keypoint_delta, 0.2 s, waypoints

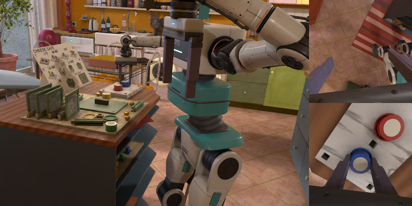R -157 448 1695, -1 100 0, -99 0 -17, 46. L 69 185 706, 0 100 0, -35 0 94, 128. Base. Camera 1356, 2 32 95, 100 -5 0

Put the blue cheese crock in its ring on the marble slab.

R500501500515500502485500498 L500500500 B500500500
